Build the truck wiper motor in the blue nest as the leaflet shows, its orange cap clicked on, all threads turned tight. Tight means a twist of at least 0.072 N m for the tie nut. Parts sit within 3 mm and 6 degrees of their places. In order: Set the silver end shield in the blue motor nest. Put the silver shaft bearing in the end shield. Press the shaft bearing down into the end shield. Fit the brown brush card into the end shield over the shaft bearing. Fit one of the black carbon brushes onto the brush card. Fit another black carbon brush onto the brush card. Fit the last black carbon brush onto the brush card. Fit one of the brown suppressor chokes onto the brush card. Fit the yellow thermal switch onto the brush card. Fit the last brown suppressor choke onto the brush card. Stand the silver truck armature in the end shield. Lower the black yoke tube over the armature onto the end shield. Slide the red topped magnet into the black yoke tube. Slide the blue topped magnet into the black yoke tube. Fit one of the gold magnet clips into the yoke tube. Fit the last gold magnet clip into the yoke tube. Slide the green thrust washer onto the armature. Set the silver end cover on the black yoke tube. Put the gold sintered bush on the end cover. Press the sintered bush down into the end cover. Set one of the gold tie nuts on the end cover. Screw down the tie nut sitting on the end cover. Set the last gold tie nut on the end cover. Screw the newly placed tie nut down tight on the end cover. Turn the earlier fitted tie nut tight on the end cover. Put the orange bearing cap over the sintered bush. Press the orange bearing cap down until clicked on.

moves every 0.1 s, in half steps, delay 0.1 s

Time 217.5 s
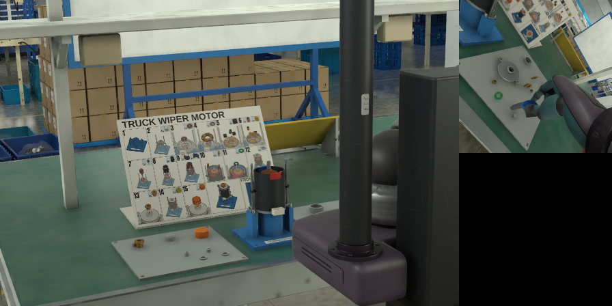C514 R593643713509598516437493578000t515539624i517556626m507545563r490541557l478542551e635542619

R484454496t503517494r500502499
R464430495502504499500
R442416493502508499500
R423412492500512500500
R411416491500514500500
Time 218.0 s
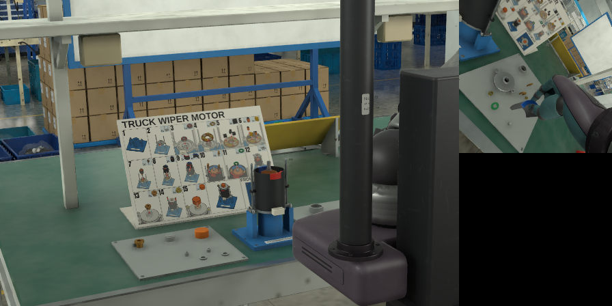C514 R586631712510598516440493579000t515538624i517556626m507545563r490543556l478542551e630534617

R404420491500514500500
R400424492500516500500
R398430490500516500500
R396432491500516500500
R394438489499516498500
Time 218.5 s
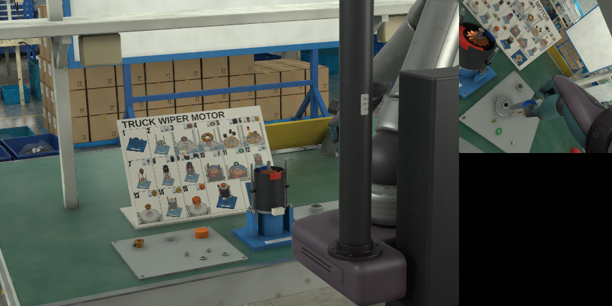C514 R564614710512598515449493586000t516538624i517556626m507545563r490543556l478542551e603513615

R394440489501516498500
R390444490502516499500
R387448489502518499500e414482480
R385454489500518500500
R385462489500518500500
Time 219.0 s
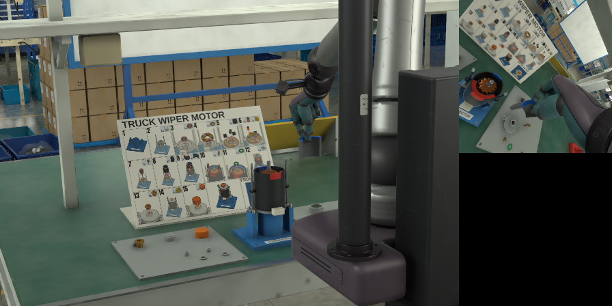C514 R539602708515598513461493592000t516538624i517556626m507545563r490543556l478542551e577504610

R390478490500518500500
R400496490502516499500
R426520493502512499500
R451538495
R478544496
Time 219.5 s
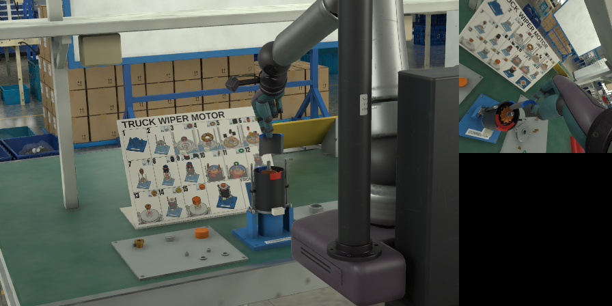C514 R517601706517598512472493596000t516538624i517556626m507545563r490543556l478542551e566505613

R493538498
R501524498
hold
hold
hold
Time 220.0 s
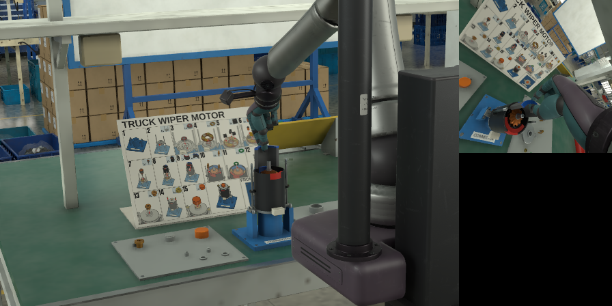C514 R515608706517598512472493596000t516538624i517556626m507545563r490543556l478542551e562507617

hold
Rt504517494
hold
R504498499
hold
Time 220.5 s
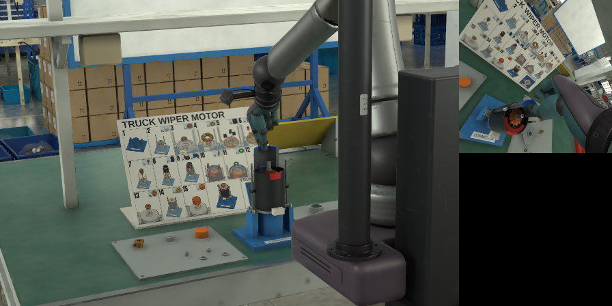C514 R516608706517598512472493596000t517538624i517556626m507545563r490543556l478542551e562507617

hold
R504500499
R504504501499494498500
R504508501499492498500
R502510501499494498500
R502510501
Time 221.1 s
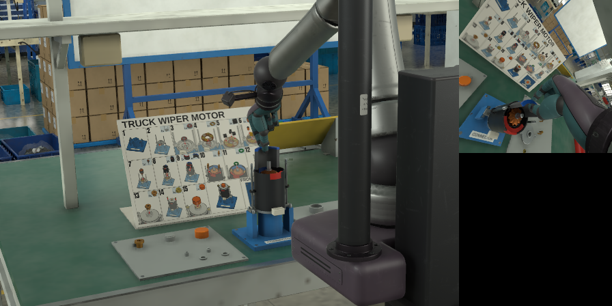C514 R516608706517598512470493595000t517538624i517556626m507545563r490543556l478542551e562507618

R501510502
R501508502
R501508502
R500508500
R502510499
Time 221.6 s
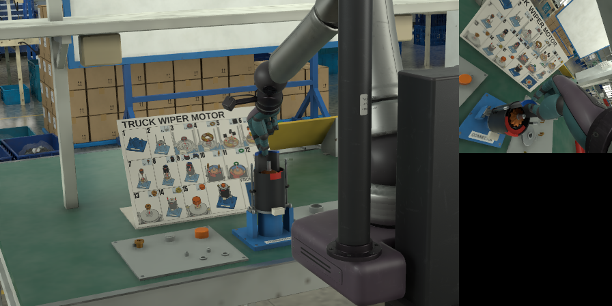C514 R516611707518598512469494595000t517538624i517556626m507545563r490543556l478542551e561508619

R501508498
hold
hold
hold
R502500499
R499502498500494500500
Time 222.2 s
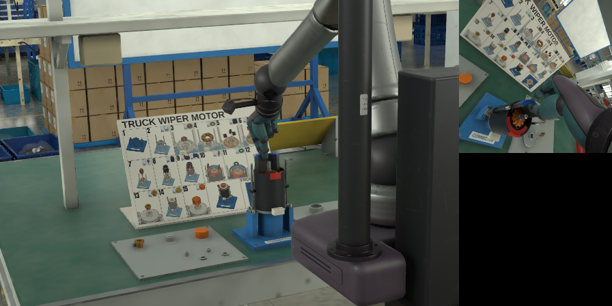C514 R516613707518598512469494595000t517538624i517556626m507545563r490543556l478542551e561508620

R497504497502490499500
R499506496502490499500
R499508496502492499500
R501508498
R502508499
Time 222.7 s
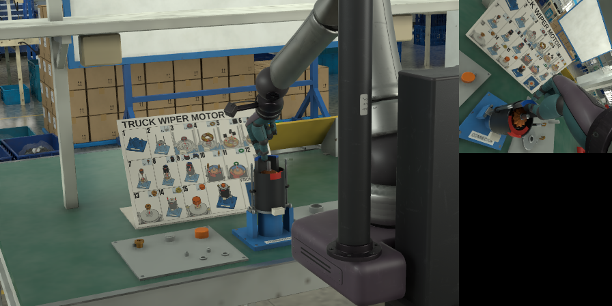C514 R515614707517598514464493593000t517538624i517556626m507545563r490543556l478542551e560508620

R502504499
hold
hold
hold
R502502499
R502506499
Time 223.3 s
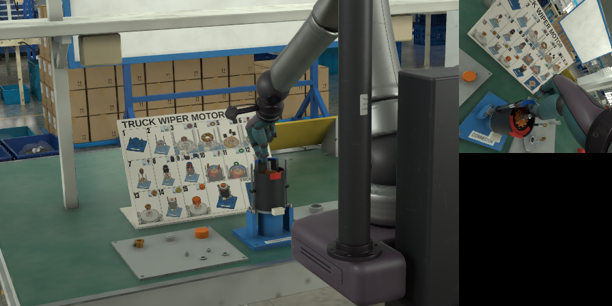C514 R515616707517597514463493593000t517538625i517556626m507545563r490543556l478542551e560509621

R501508498
R501508498
R501506498
hold
hold
